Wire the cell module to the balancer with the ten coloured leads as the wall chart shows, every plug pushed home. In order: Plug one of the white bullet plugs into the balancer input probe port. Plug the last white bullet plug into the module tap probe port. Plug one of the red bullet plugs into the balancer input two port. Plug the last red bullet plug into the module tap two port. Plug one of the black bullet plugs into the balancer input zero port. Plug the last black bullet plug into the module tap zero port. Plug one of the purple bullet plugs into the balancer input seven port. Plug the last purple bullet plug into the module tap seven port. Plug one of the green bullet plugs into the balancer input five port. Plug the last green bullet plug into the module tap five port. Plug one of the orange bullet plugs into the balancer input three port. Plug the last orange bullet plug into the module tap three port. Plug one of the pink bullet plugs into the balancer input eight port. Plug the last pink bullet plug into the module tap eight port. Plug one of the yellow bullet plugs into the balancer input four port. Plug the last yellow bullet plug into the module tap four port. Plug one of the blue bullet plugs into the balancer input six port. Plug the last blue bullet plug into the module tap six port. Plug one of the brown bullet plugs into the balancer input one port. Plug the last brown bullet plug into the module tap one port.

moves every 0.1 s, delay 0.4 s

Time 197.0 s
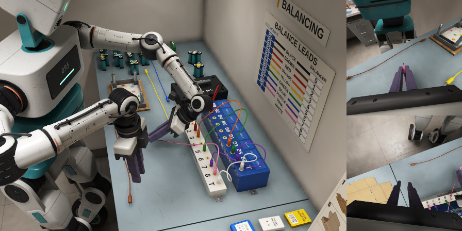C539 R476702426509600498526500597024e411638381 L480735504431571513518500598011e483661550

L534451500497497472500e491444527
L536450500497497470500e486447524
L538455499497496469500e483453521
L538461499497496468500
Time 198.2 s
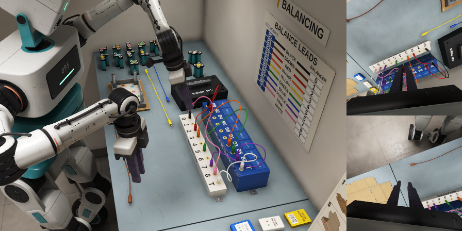C539 R476702426509600498526500597024e411638381 L520696503536593500504498600011e471614571

L528527504e516532500
L520530503500500498500e513529498
L511530502e511528501
L505528501e509526502
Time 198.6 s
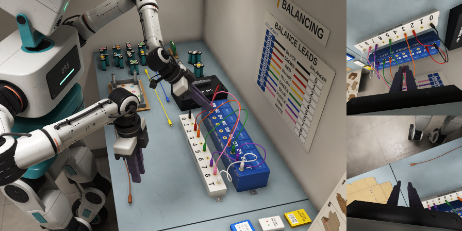C539 R476702426509600498526500597024e411638381 L537698503569572502499499600011e473618568

L502521501
L500513500
L499506500
hold
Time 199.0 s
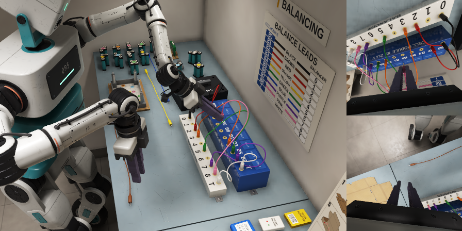C539 R476702426509600498526500597024e411638381 L546711504572569502498499600011e480632568

hold
L500500500
hold
hold
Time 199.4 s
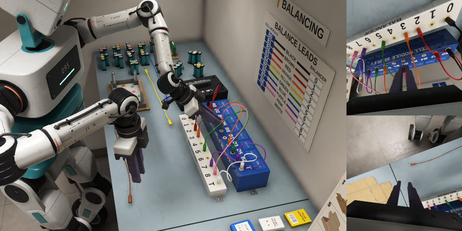C539 R476702426509600498526500597024e411638381 L547717504572569502498499600011e481637567

L500502500
L501504500
L501506499
L500508499
L500507500
L500505500
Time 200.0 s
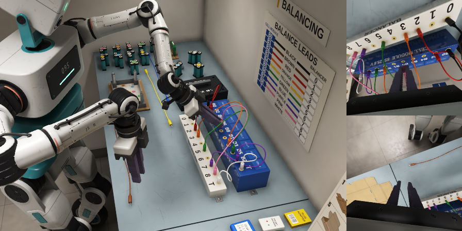C539 R476702426509600498526500597024e411638381 L547718504572569502499499600011e481637567

L500505500
hold
hold
hold
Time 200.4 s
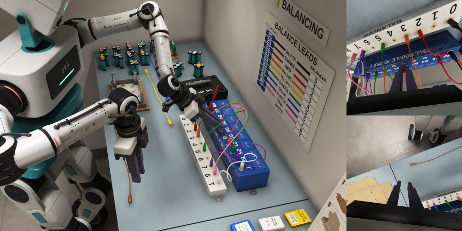C539 R475702426509600498526500597024e411638381 L547720504573569502499499600011e482639567

L500508500
L499514500
L499518500
L498523500
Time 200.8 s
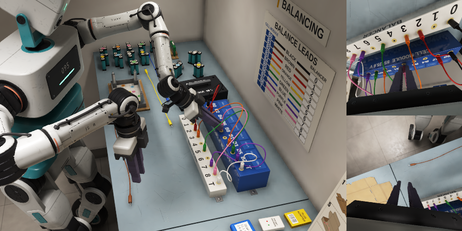C539 R475702426509600498526500597024e411638381 L547721504573569502498499600011e482639567

Le503515501
L498515500
L499508500
L499501500
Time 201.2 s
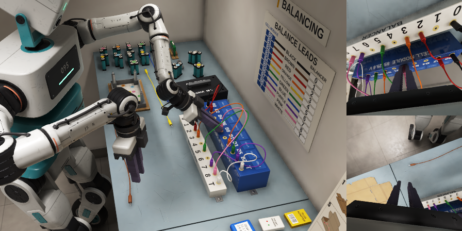C539 R475702426509600498526500597024e411638381 L547723504575567502498499600011e482641566

L500500500
L500499500
hold
hold
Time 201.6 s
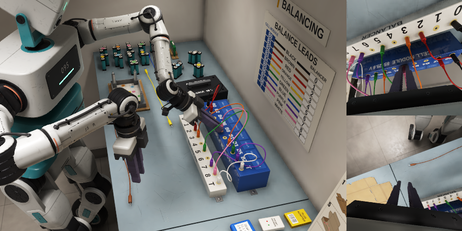C539 R475702426509600498526500597024e411638381 L547723504574567502498499600011e483643567

hold
hold
L500499500500500500514
hold
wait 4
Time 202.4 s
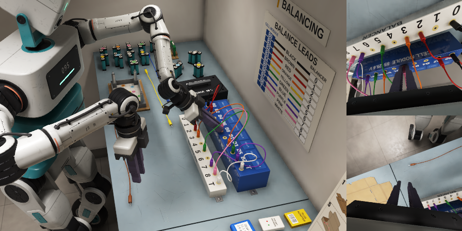C539 R476702426509600498526500597024e411638381 L547723504572569502499499600011e483642568

L497498500
L493494500
L488486499
L482476499
L478469499
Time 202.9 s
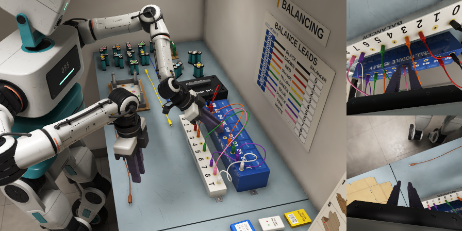C539 R476702426509600498526500597024e411638381 L547723504572569502499499600025e483642568

L479465499
L481466500500497502500e492477503
L481473503500494505500
L482484506499488510503
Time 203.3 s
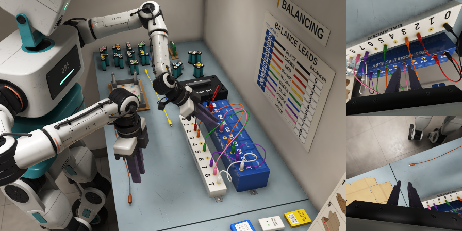C539 R476702426508600498526500597024e411638381 L542716503572569502499499600025e482638570

L484498511498481515500
L485507514496476518505
L485512516494473519500
L485513517491472519506
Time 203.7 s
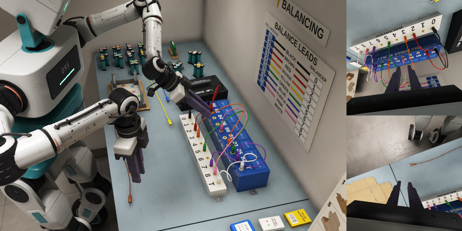C539 R476702426508600498526500597024e411638381 L533702504570571505494499600025e478629572

L485514517489473519500e503511510
L485514517487473517500e501510518
L485513516485472515500
L485513516484472514504
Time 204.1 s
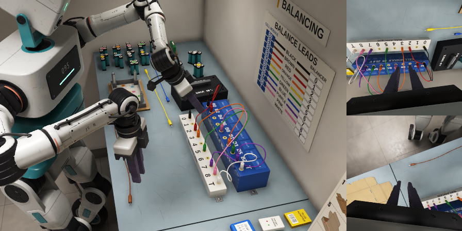C539 R476702426509600498526500597024e411638381 L526703510545587520461499592030e479631569

L485513517482473512500
L485513516481473510500
L484513516480473508500
L484513516479473506500
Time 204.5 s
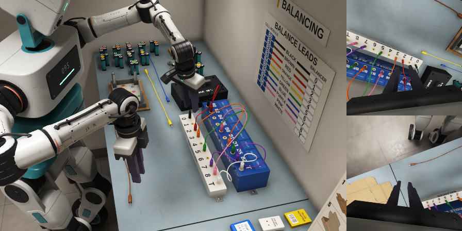C539 R476702426509600498526500597024e411638381 L519709517512598513426500567032e480636577

L485513517479473504500e465517557
L485514516479472502500
L485514516479472499500
L486514517479473497500
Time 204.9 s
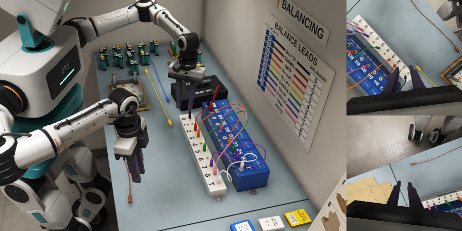C539 R476702426509600498526500597024e411638381 L512715525495599485405500531036e475645598

L486514517480474495500
L488516514483477494500
L491520509488483495500
L494520505493490497500
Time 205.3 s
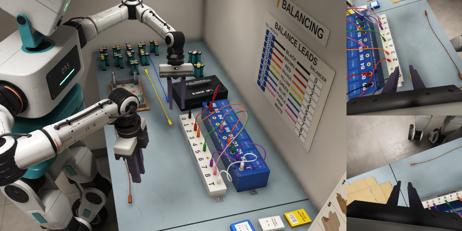C539 R476702426508600498526500597024e411638381 L505721532506588454401500488036e457654623

L498516502
L500511501499499500500
L500505500500500500500
hold
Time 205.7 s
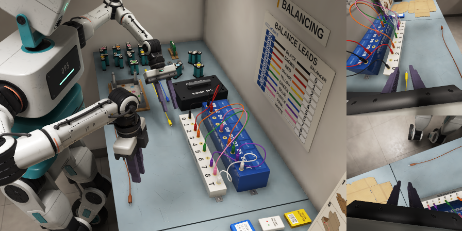C539 R475702426509600498526500597024e411638381 L500729538531573439411500455036e435659636

hold
L500500500
hold
hold
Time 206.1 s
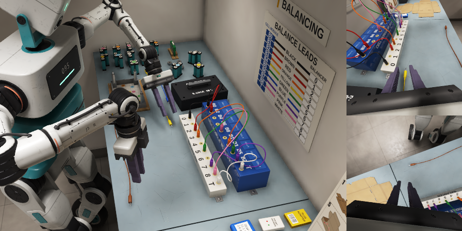C539 R476702426509600498526500597024e411638381 L499734539534571438412500452036e434660637

L500507500
L500515500
L500522500499501500500
L499524501
L499518501
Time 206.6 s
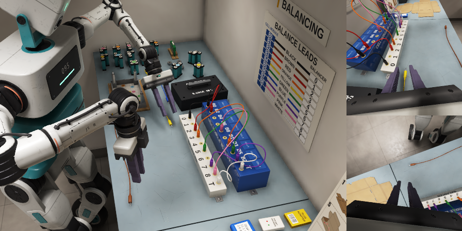C539 R476702426509600498526500597024e411638381 L499734539534571438412500452036e434660637

L500510500
L500505500
hold
hold
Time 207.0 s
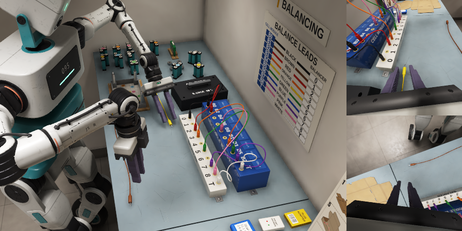C539 R476702426509600498526500597024e411638381 L499743539533570437412499453036e437661635

L500500501500500500464
hold
hold
hold
hold
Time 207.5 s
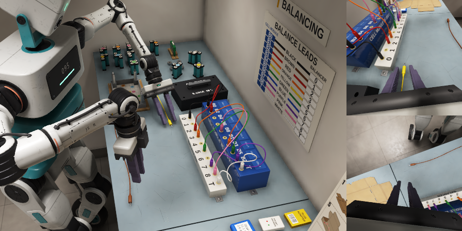C539 R476702426509600498526500597024e411638381 L499745539533570437412500453036e438662635

L500500499
hold
hold
L500499500
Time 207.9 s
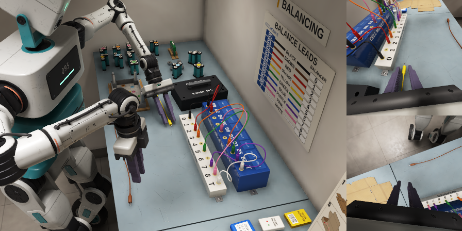C539 R476702426509600498526500597024e411638381 L499745539533570437412500453017e438662635

L500490500
L501481500
L500478500
L500479500
